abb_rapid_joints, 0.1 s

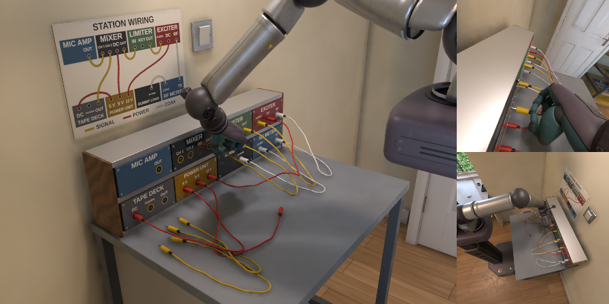R joints 6 77 35 75 92 -74 -7, 629 14 124, 32 -8 -94, -20 -98 1, 0, tips 14 39 107, 19 52 108, 7 45 62, -10 44 55, -22 42 50. Torso joints 850. Base. Camera -76 785 594, 61 -68 -41, -76 -65 -3
MoveAbsJ [5.9,77.0,35.1,75.0,92.1,-74.4,-7.1], vmax, fine, tool0;
g_MoveTo 0.0;
Set_thumb [13.9,39.2,106.6];
Set_index [19.1,52.1,108.0];
Set_middle [6.6,45.1,61.6];
Set_ring [-10.0,43.5,55.0];
Set_little [-21.8,42.0,50.0];
Set_torso [849.5];
Set_base [0.0,0.0,0.0];

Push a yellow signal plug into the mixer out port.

MoveAbsJ [5.8,77.1,35.2,74.2,92.3,-74.5,-7.8], vmax, fine, tool0;
Set_thumb [19.0,49.7,101.0];
Set_index [21.2,43.2,102.5];
Set_middle [6.5,45.1,61.5];
Set_ring [-10.1,43.7,54.8];
Set_little [-21.3,41.2,50.6];
Set_base [0.0,-0.1,0.0];
